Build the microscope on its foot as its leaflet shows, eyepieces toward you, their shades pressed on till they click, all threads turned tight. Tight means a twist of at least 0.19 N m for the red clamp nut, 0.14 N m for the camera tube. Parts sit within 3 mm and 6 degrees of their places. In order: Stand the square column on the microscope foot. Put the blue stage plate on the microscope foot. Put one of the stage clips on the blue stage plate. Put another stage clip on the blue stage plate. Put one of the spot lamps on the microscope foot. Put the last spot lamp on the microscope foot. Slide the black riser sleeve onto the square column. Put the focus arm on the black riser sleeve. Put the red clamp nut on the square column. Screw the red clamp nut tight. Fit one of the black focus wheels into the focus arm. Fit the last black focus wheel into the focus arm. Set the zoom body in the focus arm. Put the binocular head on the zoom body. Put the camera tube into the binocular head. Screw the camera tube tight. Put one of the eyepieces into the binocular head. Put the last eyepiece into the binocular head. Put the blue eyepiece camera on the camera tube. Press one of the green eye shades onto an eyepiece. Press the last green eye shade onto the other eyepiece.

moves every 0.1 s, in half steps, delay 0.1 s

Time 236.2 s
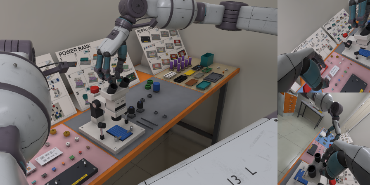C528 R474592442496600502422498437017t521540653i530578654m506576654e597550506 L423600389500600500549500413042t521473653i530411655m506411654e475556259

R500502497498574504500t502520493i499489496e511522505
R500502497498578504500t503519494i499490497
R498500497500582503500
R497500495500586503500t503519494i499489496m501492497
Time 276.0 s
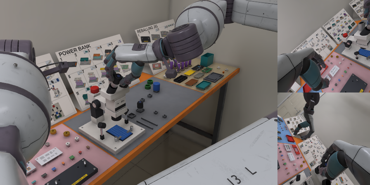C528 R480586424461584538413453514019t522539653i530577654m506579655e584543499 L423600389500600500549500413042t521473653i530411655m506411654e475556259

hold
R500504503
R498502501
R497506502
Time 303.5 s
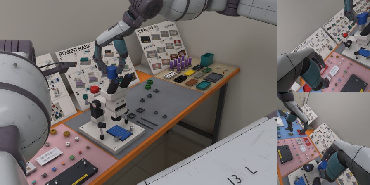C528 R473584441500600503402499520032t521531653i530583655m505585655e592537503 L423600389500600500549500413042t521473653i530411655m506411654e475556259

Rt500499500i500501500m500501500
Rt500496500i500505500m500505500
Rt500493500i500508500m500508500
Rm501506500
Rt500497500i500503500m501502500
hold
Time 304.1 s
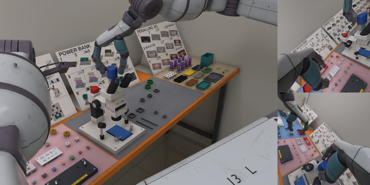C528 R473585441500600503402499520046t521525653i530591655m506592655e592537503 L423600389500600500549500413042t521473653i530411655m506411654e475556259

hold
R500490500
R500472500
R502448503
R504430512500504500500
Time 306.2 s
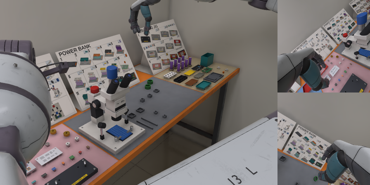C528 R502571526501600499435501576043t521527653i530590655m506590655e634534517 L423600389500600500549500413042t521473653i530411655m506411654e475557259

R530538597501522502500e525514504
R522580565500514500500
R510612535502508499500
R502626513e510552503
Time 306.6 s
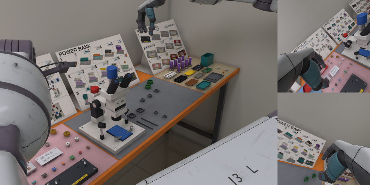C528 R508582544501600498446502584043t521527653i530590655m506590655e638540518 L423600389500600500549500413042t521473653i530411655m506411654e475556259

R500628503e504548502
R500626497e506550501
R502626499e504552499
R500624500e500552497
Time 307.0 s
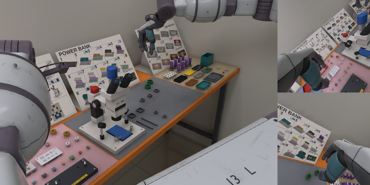C528 R508605545501600499446501584043t521527653i530590655m506590655e638547518 L423600389500600500549500413042t521473653i530411655m506411654e475557259

R500624500e492552496
R499620498e494550495
R499604498e494544495
R502586499e494538495
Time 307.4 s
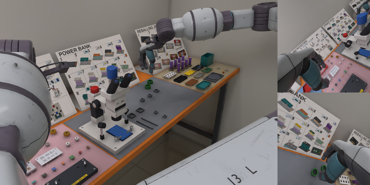C528 R508633545501600499446501584043t521527653i530590655m506590655e637560517 L423600389500600500549500413042t521473653i530411655m506411654e475556259

R502564499e497528495
R500544500
R500526500
hold
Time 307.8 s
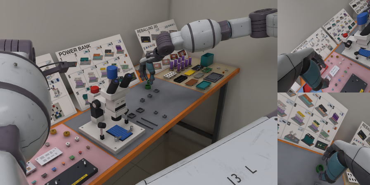C528 R509645545501600499446501584043t521527653i530590655m506590655e636565516 L423600389500600500549500413042t521473653i530411655m506411654e475556259

hold
R500498500
hold
R500508500
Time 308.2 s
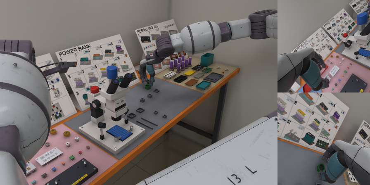C528 R509646544501600500446501584043t521527653i530590655m506590655e636565516 L423600389500600500549500413042t521473653i530411655m506411654e475556259

R500522500
R500532500
R500532500
R500522500
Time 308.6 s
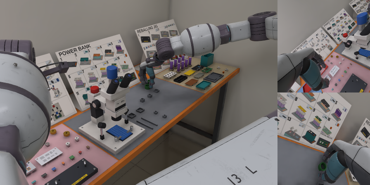C528 R509651544501600499446501584043t521527653i530590655m506590655e635567515 L423600389500600500549500413042t521473653i530411655m506411654e475556259

R500510500
hold
Rt500501500i500499500m500498500
Rt500505500i500495500m500494500
Rt500508500i500492500m500491500
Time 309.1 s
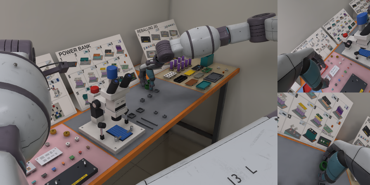C528 R509653544501600499446501584042t521527653i530590655m506589655e635568515 L423600389500600500549500413042t521473653i530411655m506411654e475556259

Rt500510500i500489500m500489500
Rt500510500i500493500m500494500
Rt500498500i500495500m500500499
Rt501508497i499495498m500496498
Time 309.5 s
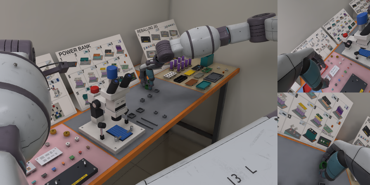C528 R509653544501600500446501584026t521534654i530581655m506581656e635568515 L423600389500600500549500413042t521473653i530411655m506411654e475556259

Rt502517495i499489497m500493497
Rt502519495
Ri500490497m500493498
Ri500489496
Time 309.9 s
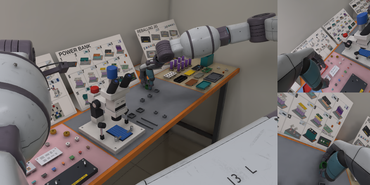C528 R509653544501600499446501584024t522535653i530580655m506580654e635568515 L423600389500600500549500413042t521473653i530411655m506411654e475556259

hold
Rt501518495
R500496500
R500482500
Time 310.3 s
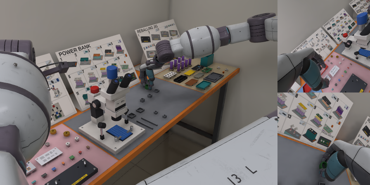C528 R509653544501600499446501584024t522535653i530579654m505579654e635568515 L423600389500600500549500413042t521473653i530411655m506411654e475556259

R500462500e503478505
R500434500e510464507
R500410500e509454509
R500390500t501519495
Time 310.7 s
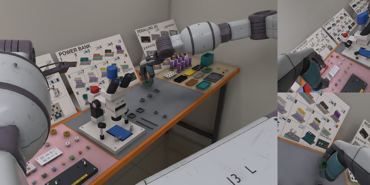C528 R509643544500600500446500584024t522535653i530579654m505579655e637562516 L423600389500600500549500413042t521473653i530411655m506411654e475556259

R501380502t501521494i499487496m501492497
R500376500t501524493i499486496m501491497e506450505
R498376501t501525492i499485495e505448504
R498376501e500446503
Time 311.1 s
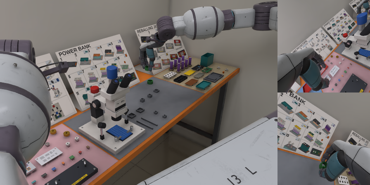C528 R509618545500600500446500584024t522535653i530579654m506579655e639552518 L423600389500600500549500413042t521473653i530411655m506411654e475556259

R500378500e501448502
R500376500t501522494i500486496e500448500
R498376494500498500500t501520494i500487496m500492497e499450498
R497390468504494502500t500518495i500489497m500493497e496454498
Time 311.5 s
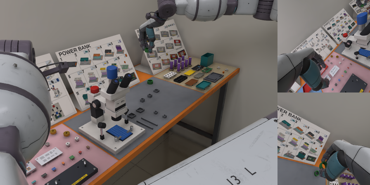C528 R508593545500600500446500584024t521535653i530579654m506580655e639541518 L423600389500600500549500413042t521473653i530411655m506411654e475556259

R493412436510488503500t500517495e499464498
R488448405513482505500t501518495e504482499
R486478384513478505500t501521494i500487496m501492497e502490499
R485496376515476507500t501523493i500485496m501491497e497498500
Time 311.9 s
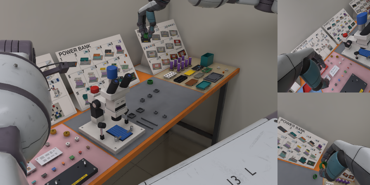C528 R506577530497600507438493578024t521535653i530579654m505580655e640536517 L423600389500600500549500413042t521473653i530411655m506411654e475556259

R486502374515476507500t501522494i499486496e489498498
R488508373515476507500t501523493e484502499
R484496374516476508500t502524492i499485495m501490496
R486506374515476507500
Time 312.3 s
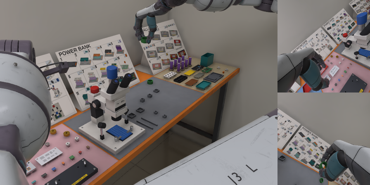C528 R503577505489598517427480565024t521535653i530579654m506580655e637536517 L423600389500600500549500413042t521473653i530411655m506411654e475557260

R485500376515476507500t501521494i500487496m501491497e462502495
R488504376515476507500t501517495i499489496m500493497e455498493
R486502374515476507500t501516496i499490497e450496492
R486504374515476507500t501518495e443498489
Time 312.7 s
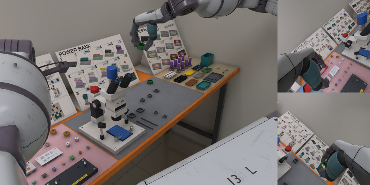C528 R499577479481595526418470549024t521535653i530579654m506580655e627536516 L423600389500600500549500413042t521473653i530411655m506411654e475557259

R486500374516476508500t501517496e434496483
R488504376516478508500t501519495i500489497e426496479
R486502377515478507500t501517495m501493498e421496475
R488504383515478507500e425494475
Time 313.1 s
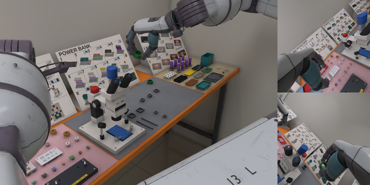C528 R496577457472590532414461533024t521535653i530579654m505580654e616536513 L423600389500600500549500413042t521473653i530411655m506411654e475557259

R489506395512478506500i499490497e430500471
R491522423509484506500e449508480
R492536454505490504500t501518495i499489496m500492497e466522487
R491534484
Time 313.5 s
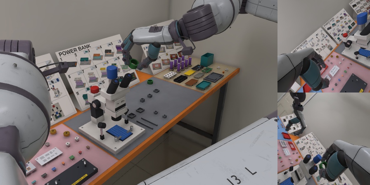C528 R493579435462585536412455516024t521535653i530579654m506580655e600536507 L423600389500600500549500413042t521473653i530411655m506411654e475556259

R493532500t501517495i500490497m500493497
R495514506
hold
hold
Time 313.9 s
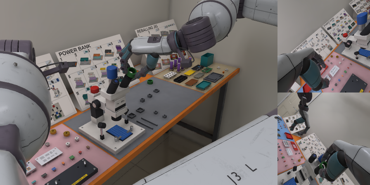C528 R491584434462585536412454515024t521535653i530579654m505580655e600540507 L423600389500600500549500413042t521473653i530411655m506411654e475556259

hold
R500502500
R497504502503500500500
R495506503
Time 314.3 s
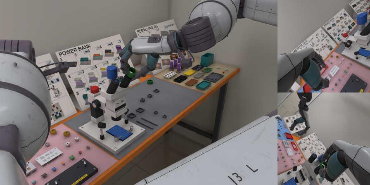C528 R491585434462585536412454515024t521535653i530579654m505580654e600540507 L423600389500600500549500413042t521473653i530411655m506411654e475556259

R495506503
R497506502
R498506504
hold
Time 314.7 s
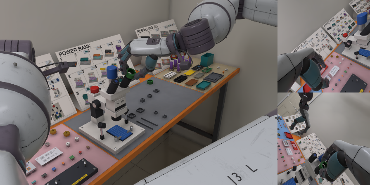C528 R490586435461585537413454514024t521535653i530579654m505580654e600541507 L423600389500600500549500413042t521473653i530411655m506411654e475556259

R498504501
R498504501
R497506502
hold
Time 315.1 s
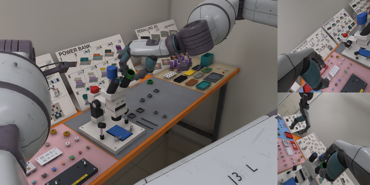C528 R490587435461585537412454514024t521535653i530579654m505580654e600541507 L423600389500600500549500413042t521473653i530411655m506411654e475556259

R498504501
hold
hold
hold
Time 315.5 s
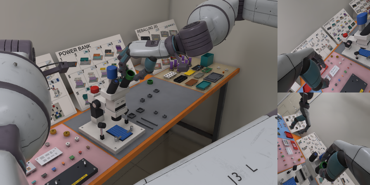C528 R490587436461585537413454514024t521535653i530579654m505580654e600542507 L423600389500600500549500413042t521473653i530411655m506411654e475556259

R498504504
R496506505
R496508505t501518496i499488497m501492498
R495512506t501521494i499487496m501492497e501500502
R495514506t502523493i499486496m501491497
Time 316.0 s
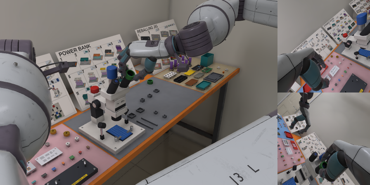C528 R490587436461584537413454514024t521535653i530579654m506580654e600542508 L423600389500600500549500413042t521473653i530411655m506411654e475556259

R492516506t502525492i499485495
R490516507
R491518509
hold
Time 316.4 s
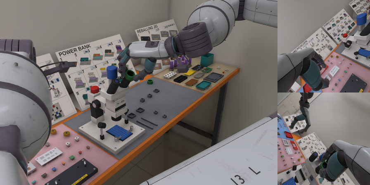C528 R489588436461584537413453514023t520535653i530579654m506579654e600542507 L423600389500600500549500413042t521473653i530411655m506411654e475556259

hold
R493512505
R497506502
R498504501
R500500500
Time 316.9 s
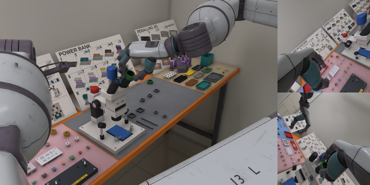C528 R490588436461584537413453514023t520535653i530578654m506580654e600542508 L423600389500600500549500413042t521473653i530411655m506411654e475556259

hold
hold
Rt502517496i500490497m500493498
Rt501506499i500497499m500498499
Rt500499500i500501500m500501500
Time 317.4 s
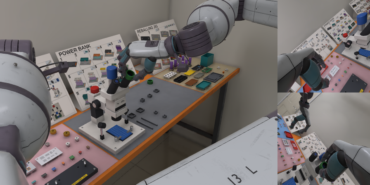C528 R490588436461584537413454514027t520533653i530580654m506581655e600542508 L423600389500600500549500413042t521473653i530411655m506411654e475556259

hold
Rt500499500m500501500
Ri500501500
Rt500497500i500503500m500503500
Rt500493500i500507500m500508500
Rt501494500i500508500m501509499
Rt501497500i500505500m500505499
R502496499m500501500
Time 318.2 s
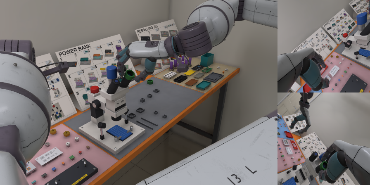C528 R490588436461585537412454514041t520527653i530588654m506590654e600542508 L423600389500600500549500413042t521473653i530411655m506411654e475556259

R507484493
R513464488m500499500e499474498
R513432488m500499500e500454497
R510404493t500499500i500501500m500501500e506440498
